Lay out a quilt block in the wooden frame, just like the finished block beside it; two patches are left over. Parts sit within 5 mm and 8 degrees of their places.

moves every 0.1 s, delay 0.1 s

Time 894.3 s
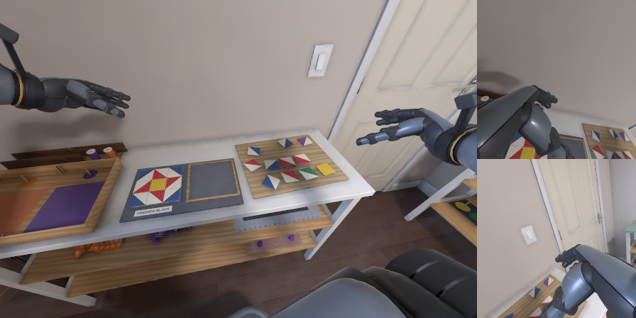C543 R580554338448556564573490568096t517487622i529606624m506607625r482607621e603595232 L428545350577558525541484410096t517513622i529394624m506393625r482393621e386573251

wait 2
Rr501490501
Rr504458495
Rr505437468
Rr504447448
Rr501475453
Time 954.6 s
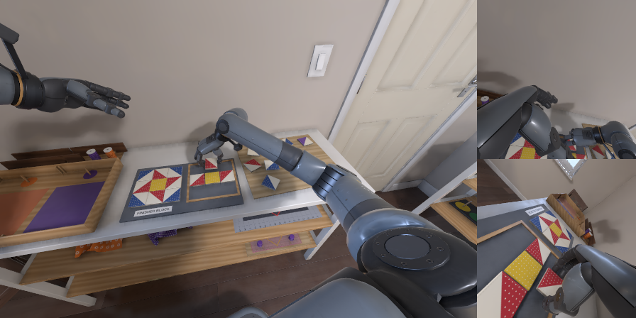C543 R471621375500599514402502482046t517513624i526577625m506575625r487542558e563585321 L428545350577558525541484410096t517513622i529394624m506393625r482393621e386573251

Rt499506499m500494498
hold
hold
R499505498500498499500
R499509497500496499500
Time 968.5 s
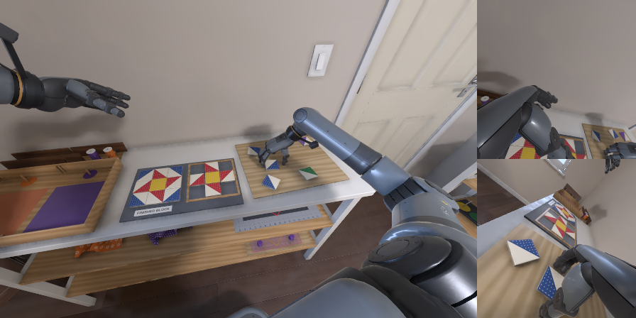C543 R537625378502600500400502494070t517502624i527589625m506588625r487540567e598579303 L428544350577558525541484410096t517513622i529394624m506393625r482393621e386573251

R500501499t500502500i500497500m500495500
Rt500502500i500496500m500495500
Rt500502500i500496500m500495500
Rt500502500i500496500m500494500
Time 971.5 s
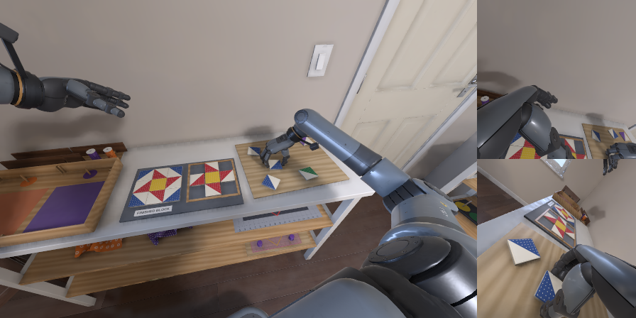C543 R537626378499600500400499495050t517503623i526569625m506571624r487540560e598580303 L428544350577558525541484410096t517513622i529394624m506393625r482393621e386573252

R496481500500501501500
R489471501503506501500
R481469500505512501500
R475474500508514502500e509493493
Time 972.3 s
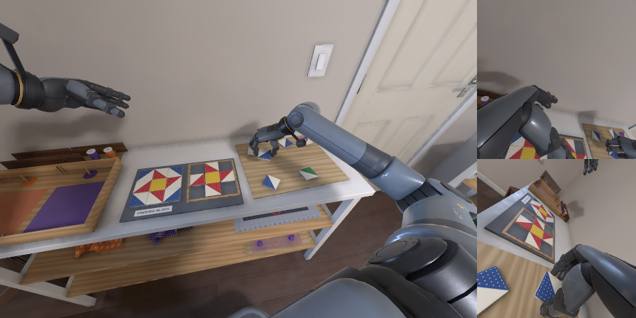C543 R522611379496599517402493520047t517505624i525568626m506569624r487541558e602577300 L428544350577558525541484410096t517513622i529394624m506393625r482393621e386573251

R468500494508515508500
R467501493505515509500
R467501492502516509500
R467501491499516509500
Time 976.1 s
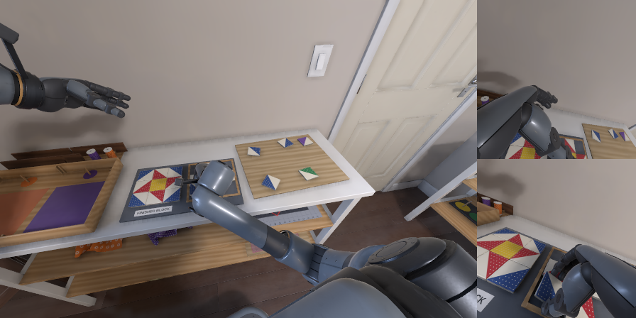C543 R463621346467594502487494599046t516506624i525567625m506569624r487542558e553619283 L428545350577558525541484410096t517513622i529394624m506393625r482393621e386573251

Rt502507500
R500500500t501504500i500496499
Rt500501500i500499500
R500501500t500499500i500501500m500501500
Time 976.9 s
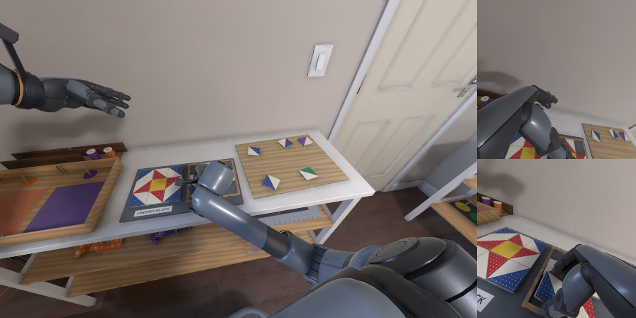C543 R463621346467594502487494599050t516504624i526570626m506571624r487542558e553619283 L428545350577558525541484410096t517513622i529394624m506393625r482393621e386573251

R502488502t500489499i502518499m500519500r500499505
R506480506501501499500t501487498i502525499m500522500r500499505
R516476514503503498500t501492498r500499505
R525477523505505497500t501497500r500499504e508493514
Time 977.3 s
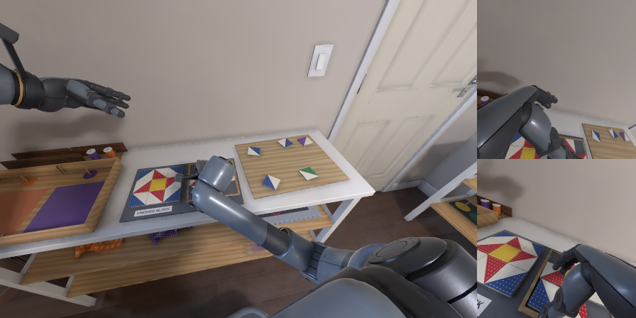C543 R464617348467594503488493599078t516493623i527587625m506589624r487541562e552619285 L428545350577558525541484410096t517513622i529394624m506393625r482393621e386573251

R532483529510506495500t500501501i500502500e516493513
R537492531513507492500t500503501e521494508
R539497532513508492500t500505501r500500501e524495504
R539499533511508493500t500505501e523494502
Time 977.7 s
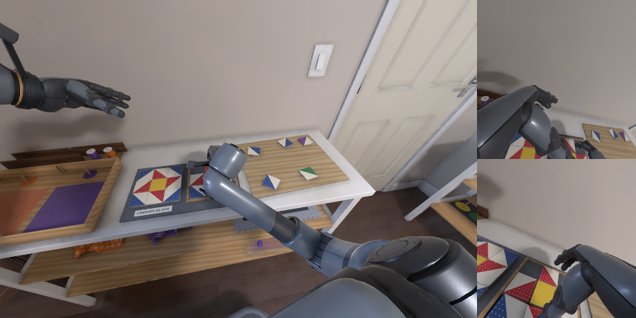C543 R478610360476595518495481598089t517491623i528597625m506596624r487540566e558616290 L428544350577558525541484410096t517513622i529394624m506393625r482393621e386573251

R540500533507508495500t500504500e520494502
R542500533504508497500e518494502
R543500533502507497500
R542499533500506497500
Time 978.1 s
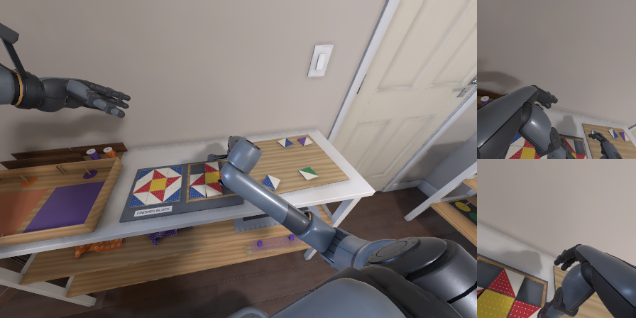C543 R496610375486594531505470595083t517496624i528596625m506596624r487540567e567613291 L428544350577558525541484410096t517513622i529394624m506393625r482393621e386573251

R543499533498507497500
R542501531497506498500
R538506527497505499500e512492505
R532509522498504500500
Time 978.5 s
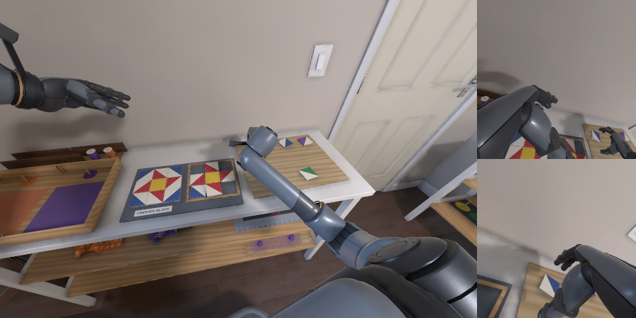C543 R514610389493595529512472595083t517497623i528596625m506596624r487540567e572610293 L428544350577558525541484410096t517513622i529394624m506393625r482393621e386573251

R521512514
R510512506500501500500
R503507502
hold
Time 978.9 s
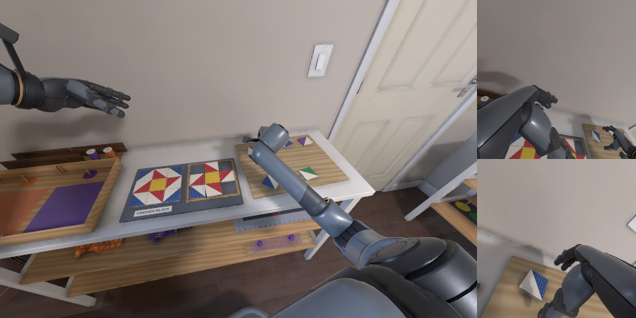C543 R524615396494596527516474595083t517497623i528596625m506596624r487540567e575609293 L428545350577558525541484410096t517513622i529394624m506393625r482393621e386573251

hold
hold
hold
R494505506493500499500t500505500i500496500m500495500
R488509512486500498500t500506500m500494500
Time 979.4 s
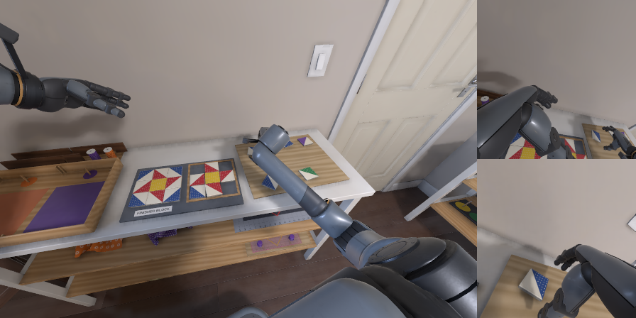C543 R524616396494596527516474595083t517497623i528596625m506596624r487540567e575609293 L428545350577558525541484410096t517513622i529394624m506393625r482393621e386573251

R486511513484500497500i500496500
R487512511485500497500t500505500i500496500m500495500
R490513509488500498500t500505500i500496500m500495500
R493513507492500499500t500505500i500496500m500495500
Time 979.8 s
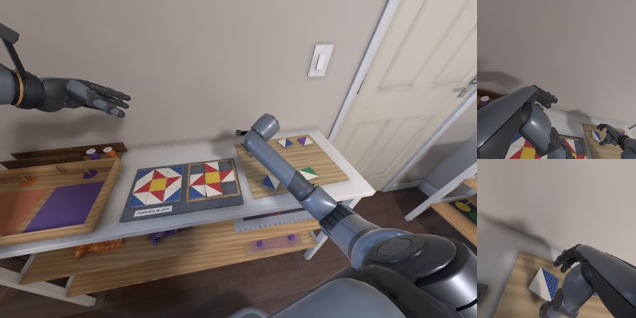C543 R519621400498600506515495599072t517503623i528592625m506590624r487540567e567604304 L428545350577558525541484410096t517513622i529394623m506393625r482393621e386573251

R497511503495500499500t500505500i500496500m500495500
R499507501t500505500i500496500m500495500
R500503500t500505500i500496500m500495500
Rt500505500i500496500m500495500
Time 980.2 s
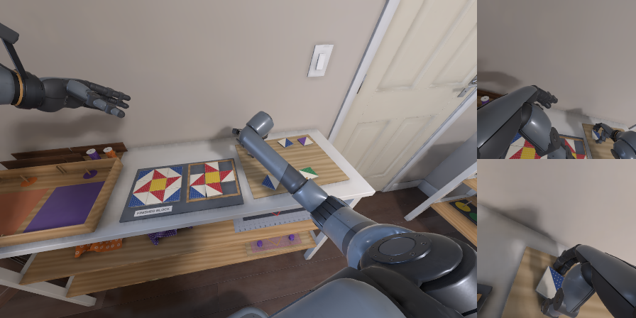C543 R517625402500600497515503599060t517509623i527586625m506584624r487540567e563603307 L428545350577558525541484410096t517513622i529394624m506393625r482393621e386573251

Rt500504500i500495500
Rt499499500i500495500m500500501
Ri500495500
Rt500504500i500499500m500499500
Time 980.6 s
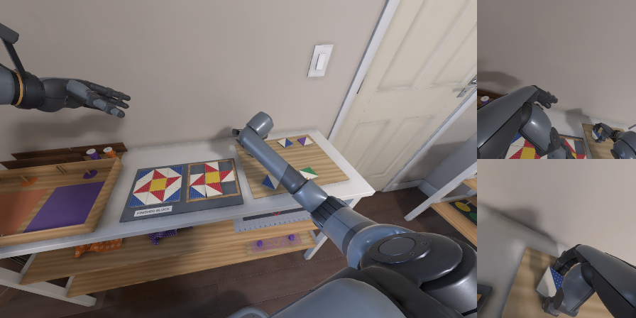C543 R517625402500600498515502599054t517511624i527582625m506582624r487540567e563603307 L428545350577558525541484410096t517513622i529394624m506393625r482393621e386573251

R500502500t501509500m500497500r500500497
hold
Ri500497500m500496500r500500497
Ri500496500r500500497
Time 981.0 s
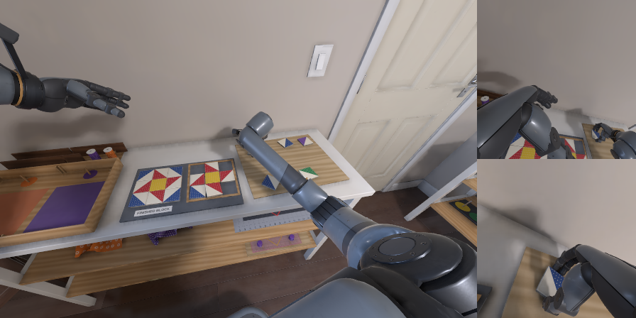C543 R517625402500600498515502599053t517513624i527582625m506582624r487540565e563603308 L428545350577558525541484410096t517513622i529394624m506393625r482393621e386573251

Rm500495499r500500497
Rr500500497
R500500499
R499492499i500496500m500496500r500501498
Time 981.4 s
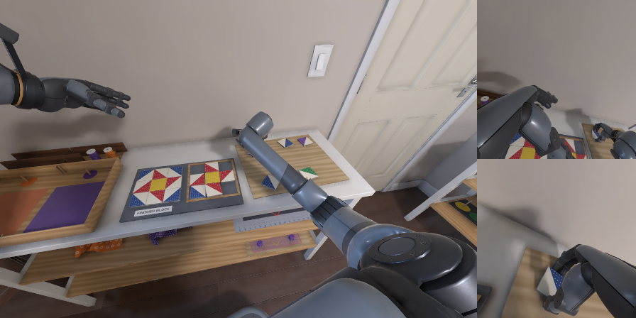C543 R517625402500600498515502599051t517514624i527581625m506581624r487540561e563603307 L428545350577558525541484410096t517513622i529394624m506393625r482393621e386573251

R498483498501500500500
R493473493506497501500t500507499r500501498
R488470487510495502500
R484475484514495503500
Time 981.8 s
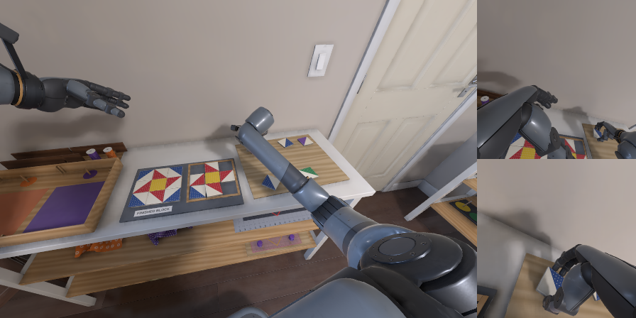C543 R515617400499600503512497599049t517514624i527580625m506580624r487541559e563602307 L428545350577558524541484410096t517513622i529394623m506393625r482393621e386573251

R481484482516495504500e513511482
R478491480517494504500
R475495478515493503500
R471498477506493498500
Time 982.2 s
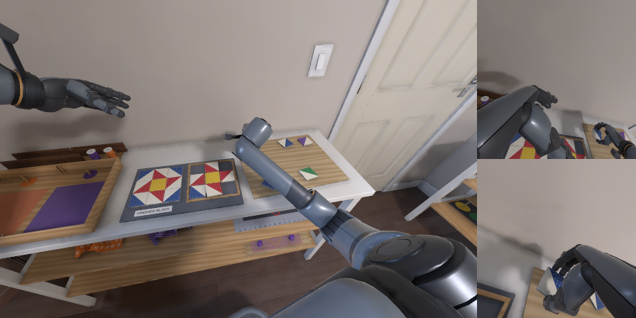C543 R506610393492596527505474596048t517515623i527580625m506580625r487541558e568607300 L428545350577558524541484410096t517513622i529394623m506393625r482393621e386573251

R470500479497493492500
R473501484491495488500i500496499m500495499r500501500
R477504487488496486500
R480504488488497486500
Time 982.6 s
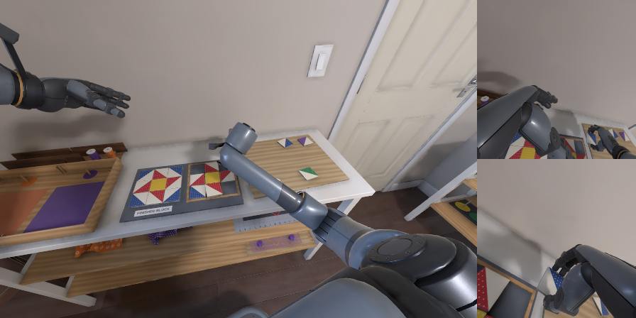C543 R494610384502598521493479597047t517515623i526579625m506579624r487542558e563608301 L428545350577558525541484410096t517513622i529394624m506393625r482393621e386573251

R482506489488498486500t501507500
R483510489489498487500
R484513490490498489500
R488515493493498492500
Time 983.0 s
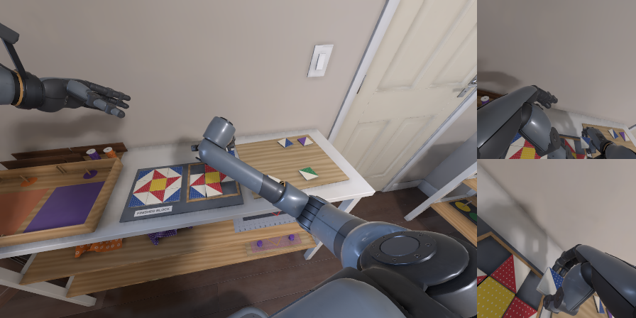C543 R487614379522598505487497599047t517515624i526578624m506578624r487542558e552603309 L428545350577558525541484410096t517513622i529394624m506393625r482393621e386573251

R493515497496498495500
R498509499
hold
R500500499
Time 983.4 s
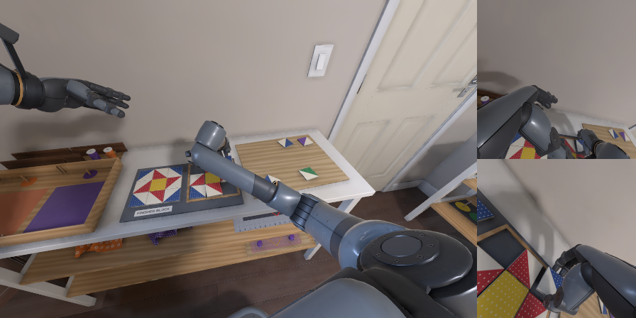C543 R485619377528596501485504599046t517516624i526578624m506578624r487542558e548602310 L428545350577558525541484410096t517513622i529394624m506393625r482393621e386573251

hold
R500500500
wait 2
R501505501499497500500
R501510501499496500500
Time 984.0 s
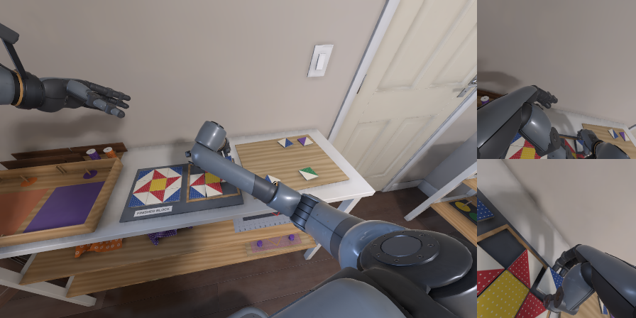C543 R485619377528596501485504599046t517516624i526578624m506578624r487542558e548603310 L428545350577558525541484410096t517513622i529394624m506393625r482393621e386573251

R500510501499497500500
R499508500
R498504500
R497501499
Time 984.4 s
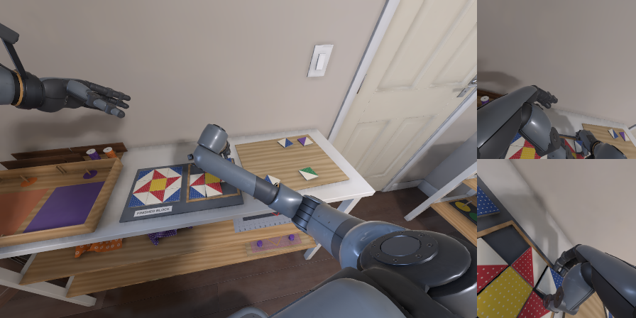C543 R485623377528596500481505598046t517516624i526578624m506578624r487542558e549603309 L428545350577558525541484410096t517513622i529394623m506393625r482393621e386573251

hold
R499500500
hold
hold
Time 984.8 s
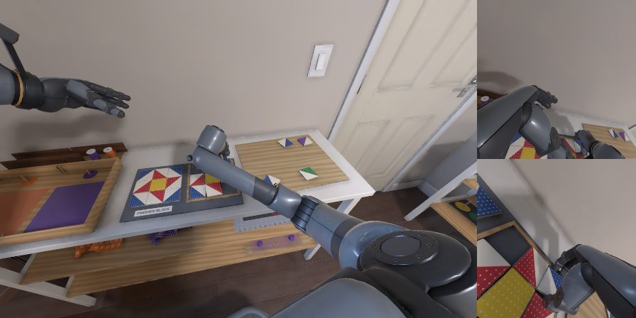C543 R484623377528596500481505598046t517516624i526578624m506578624r487542558e549603309 L428545350577558525541484410096t517513622i529394624m506393625r482393621e386573251

Rt500505499i500498500m500498500
R500501500t500502500i500499500m500499500
Rt500499500i500501500m500501500
Rt500499500i500502500m500501500
Rt500498500i500503500m500502500
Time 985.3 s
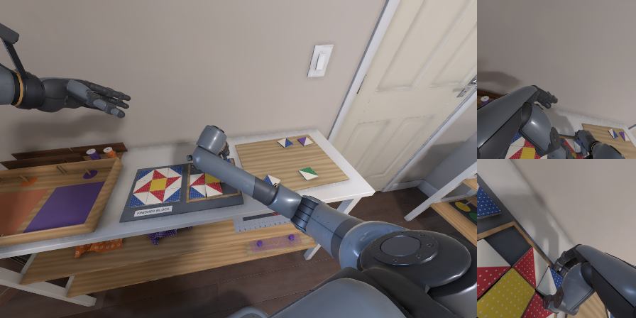C543 R484623378528596501481505598048t517514624i526579624m506579624r487542558e549603309 L428545350577558525541484410096t517513622i529394624m506393625r482393621e386573251

R500499500t500498500i500503500m500503500
R501492500t500494500i501507500m500506500r500499501
R504483502t500489500i501513500m500511500r500499504
R513475506503498503500t500485499i501515500m500515500r500499505e513495504
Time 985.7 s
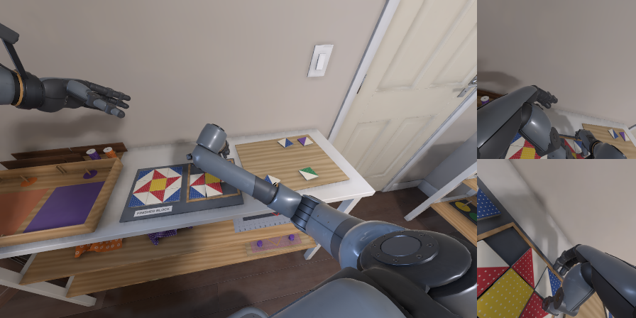C543 R484621377528596500481505598057t517510624i527584624m506584624r487542559e549603309 L428545350577558525541484410096t517513622i529394623m506393625r482393621e386573251

R523471509506497507500i501510500m500511500r500499506e525498500
R529478511508496511500t500493500r500499505e533504492
R531487512510495513500
R531493513511495513500
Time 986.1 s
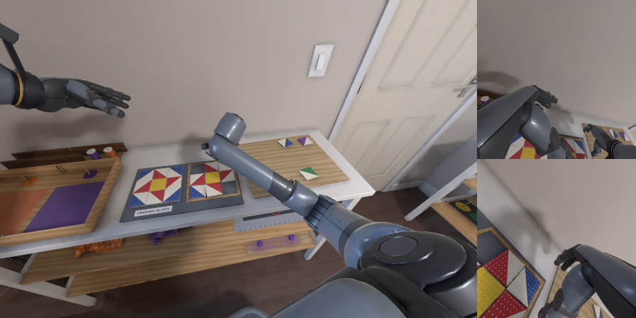C543 R494611382515598511476493597083t517497623i528596624m506596624r487540566e558603309 L428544350577558525541484410096t517513622i529394624m506393625r482393621e386573251

R531497512512495512500
R533499513513495511500
R537499515513495510500
R542499519510495505500
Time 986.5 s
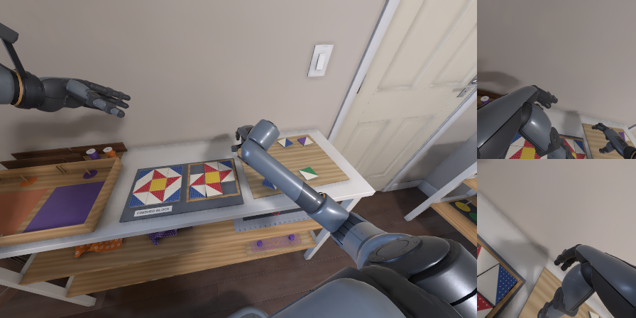C543 R507610389496596528471472592083t517496624i528596624m506596624r487540566e574607298 L428544350577558525541484410096t517513622i529394623m506393625r482393621e386573251

R546500522506495499500
R546499523504495496500
R546499523503495495500
R546499523500496494500
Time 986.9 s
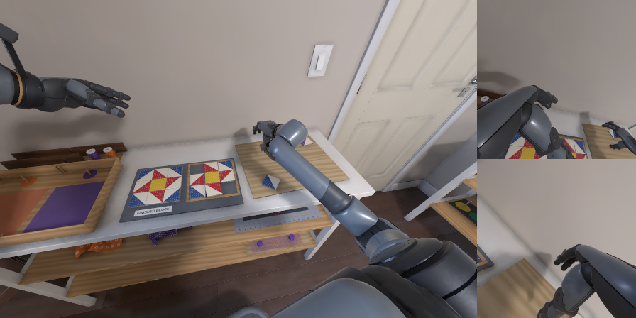C543 R526610398494593536464464586083t517496624i528596624m506596624r487540566e586603291 L428544350577558525541484410096t517513622i529394624m506393625r482393621e386573251

R546498524499496493500
R545499524497496494500
R544500524496496494500
R541503522496497496500
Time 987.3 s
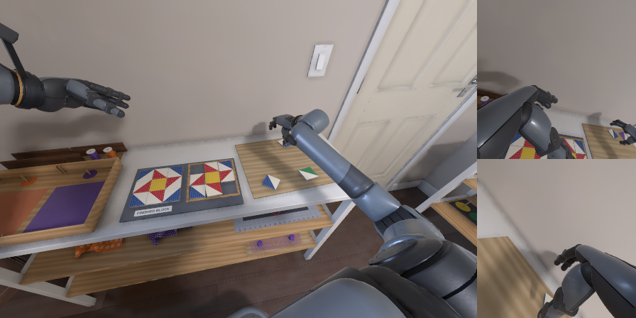C543 R547610409501595533455471584083t517496624i528596624m506596624r487540566e595593294 L428544350577558525541484410096t517513622i529394624m506393625r482393621e386573251

R536507519496497498500
R525511512498498498500
R514512507
R505509502500500500500
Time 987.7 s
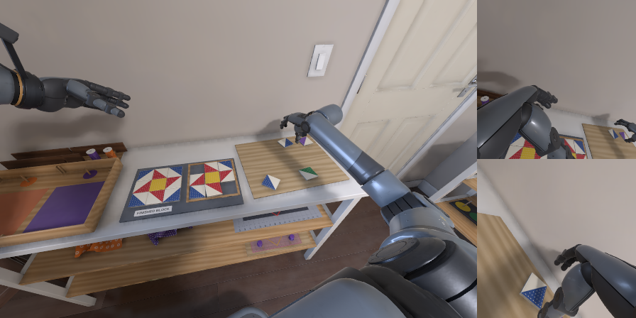C543 R560614415503596528450477584083t517496624i528596624m506596624r487540566e597586298 L428544350577558525541484410096t517513622i529394624m506393625r482393621e386573251

hold
hold
hold
hold
R497505502492500500500t500504500i499494500m500495500
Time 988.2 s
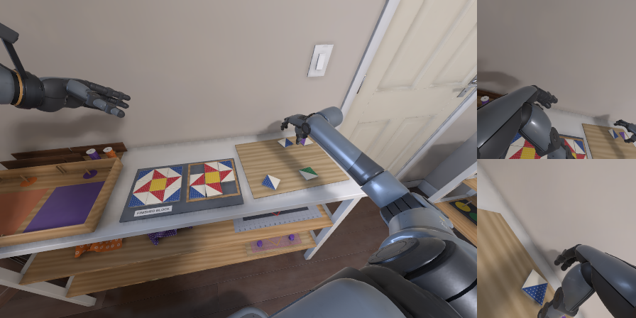C543 R561616416503596528450477584083t517496624i528596624m506596624r487540566e597587298 L428544350577558525541484410096t517513622i529394624m506393625r482393621e386573251

R494511504485499501500
R493513505484499501500i499494500m500495500
R493514503486500501500t500503499i499494500m500495500
R494515502489500500500t500503500i499494500m500495500
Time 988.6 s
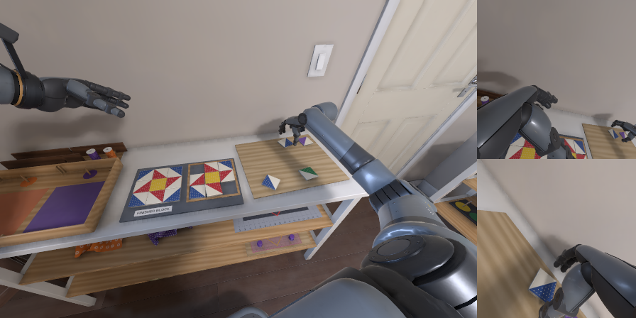C543 R559620417502600509450493586074t517500624i528590624m506591624r487540566e593583305 L428544350577558525541484410096t517513622i529394624m506393625r482393621e386573251

R496515501491500500500t500504500i499494500m500495500
R498512501t500505500i499494500m500495500
R500508501i499495500m500495500
R501504500500500500500t500504500i500499500m500495500
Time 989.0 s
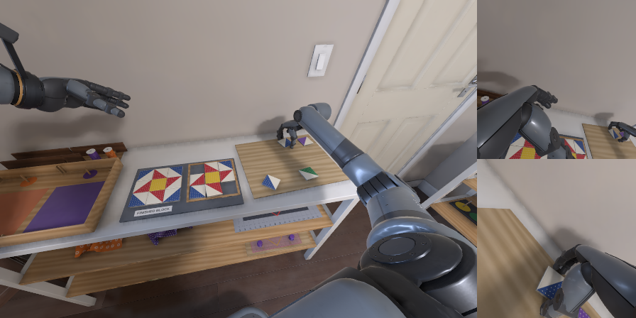C543 R557626417501600498450502586062t517505624i527583624m506585624r487540566e588582311 L428544350577558525541484410096t517513622i529394624m506393625r482393621e386573251

Rt500505500i500501500m500495500
Rt500505500m500495500
Rt500505500m500495500
Rt500501500i500499500m500499500
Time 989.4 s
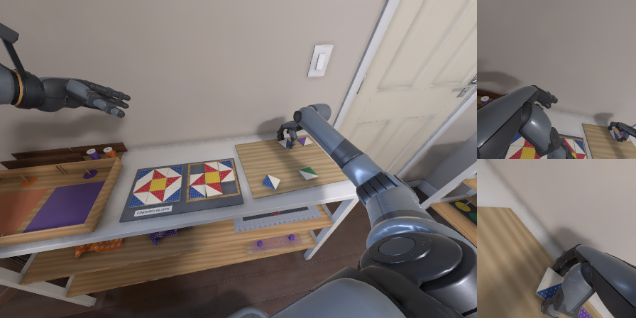C543 R557627417502600498450503586056t517508624i527582624m506580625r487540566e587583311 L428544350577558525541484410096t517513622i529394624m506393625r482393621e386573252

Rt500505500i500497500m500499499r500500499
Rt500507500i500496500m500498499r500500497
Rt500508500i500496500m500497499
Rm500496500r500500497
Rt500508500r500500497
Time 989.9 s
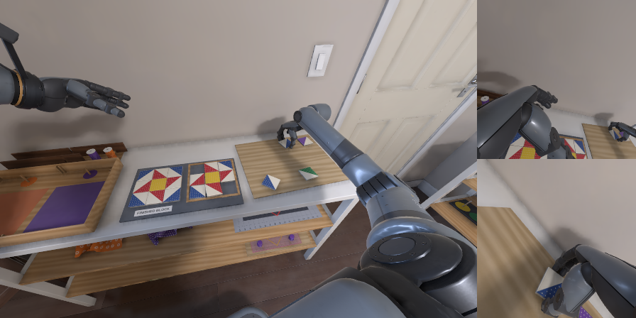C543 R557626417502600498450503586054t517509624i527580624m506579624r487540564e587583311 L428544350577558525541484410096t517513622i529394624m506393625r482393621e386573252

Ri500498500
Ri500498500r500500497
R499499501
R499492500i500498500m500496500r500501498
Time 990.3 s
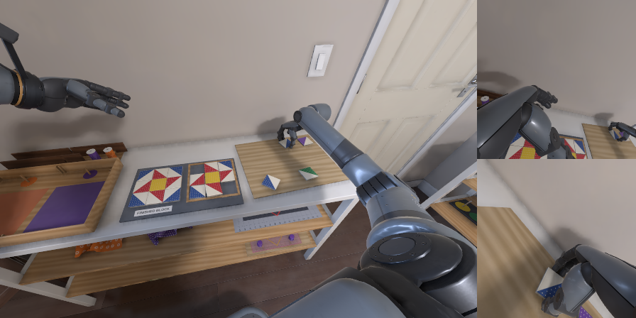C543 R558626417502600498450503586052t517510624i526579625m506578625r487540561e587583311 L428544350577558525541484410096t517513622i529394624m506393625r482393621e386573252

R497482498501500500500
R492470493504501500500t500507499i500497500m500495499r500501499
R485465486508502500500
R478472480513502501500
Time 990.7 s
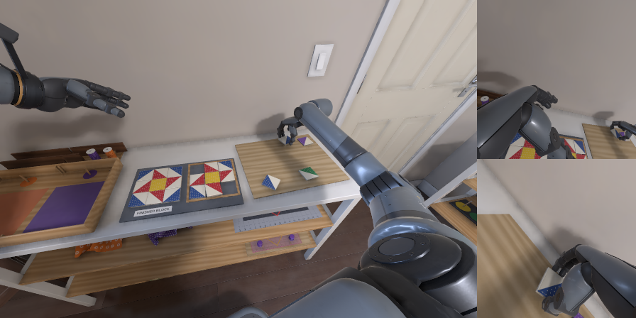C543 R556619415502600500450500587050t517512624i526578625m506578625r487541559e590581309 L428545350577558524541484410096t517513622i529394623m506393625r482393621e386573251

R472481476516502502500
R468491473517503503500
R466497471516503503500
R463500469512503504500
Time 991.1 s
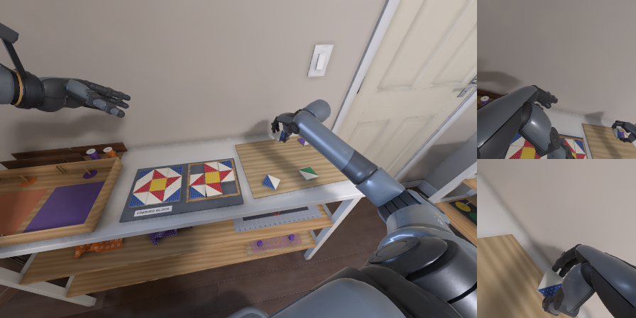C543 R544610407500597523454480587048t517513623i526578625m506577625r487542559e597587298 L428544350577558524541484410096t517513622i529394624m506393625r482393621e386573252

R460502468507503505500
R458503468502503505500t500507500i500496500m500495499r500501499
R458502468499503505500
R458502468498503505500
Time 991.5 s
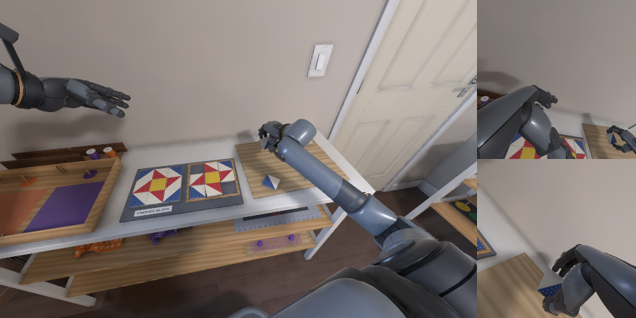C543 R527610393495593535461466585048t517513623i526577625m506577624r487542558e593599289 L428544350577558524541484410096t517513622i529394624m506393625r482393621e386573252

R458502469497503505500e482515498
R458501469497503505500e480514500
R459501469497504505500e478515500
R458501469497504505500
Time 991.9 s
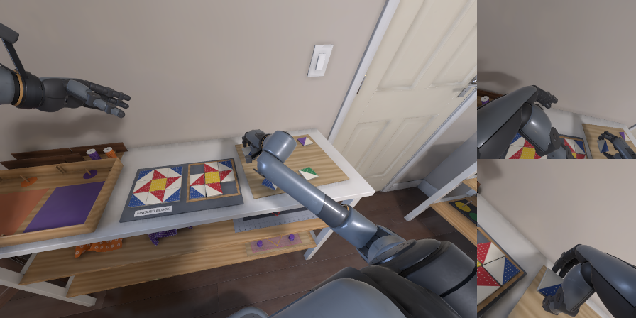C543 R509610380490594533468466588047t517513624i526576625m506576624r486543558e585606288 L428544350577558525541484410096t517513622i529394624m506393625r482393621e386573251

R458501469496503505500
R458501469496503504500
R458501469495503504500
R458501470491503502500
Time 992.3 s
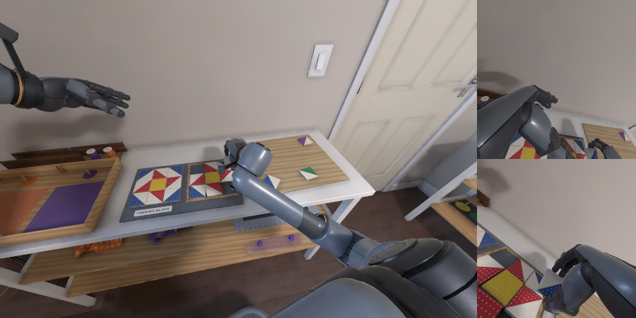C543 R490610366485594529476468592046t517514624i526576625m506576624r486543558e573613288 L428544350577558525541484410096t517513622i529394624m506393625r482393621e386573251

R459501471487503500500
R460502473484502497500
R462504474483502495500
R465509476486502494500
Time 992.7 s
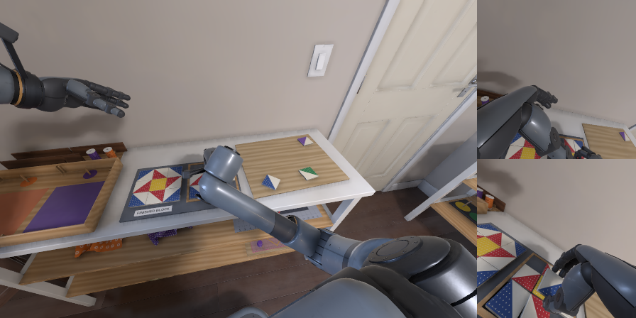C543 R473610352486598513480484597046t517514624i526576625m506576624r486543558e555615292 L428544350577558525541484410096t517513622i529394624m506393625r482393621e386573252

R470514479489502495500e469495505
R480516486493501497500e484497502
R490515494497501499500e498498502
R497510498e504499502
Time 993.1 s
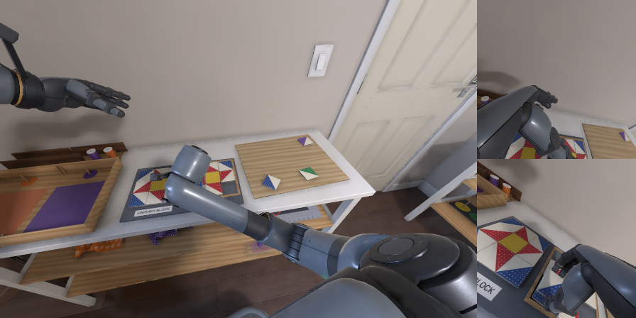C543 R460615343493600497483502598046t517514624i526576625m506576624r486543558e541614295 L428544350577558525541484410096t517513622i529394623m506393625r482393621e386573251

R500503500500500500500
hold
hold
hold
hold
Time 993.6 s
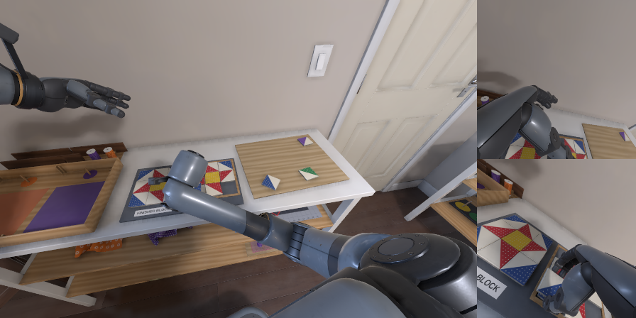C543 R459618343494600497483502599046t517514624i526576625m506576624r486543558e542613295 L428545350577558525541484410096t517513622i529394624m506393625r482393621e386573251

hold
R501503501
R502507501
R503508502
R503507503
R504505505
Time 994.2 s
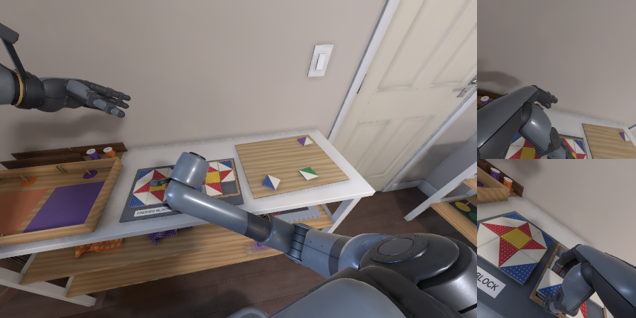C543 R460620343494600497483502599046t517514624i526576625m506576624r486543558e543614295 L428545350577558525541484410096t517513622i529394624m506393625r482393621e386573251

R504502506
R503500506
R503500506
R503500505
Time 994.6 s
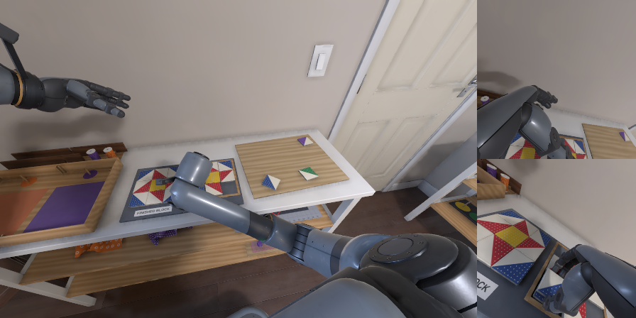C543 R461621345494600496483502599046t517514624i526576625m506576624r486543558e544614295 L428545350577558525541484410096t517513622i529394623m506393625r482393621e386573251

R503499505
R502499504
R502499502
R503496500
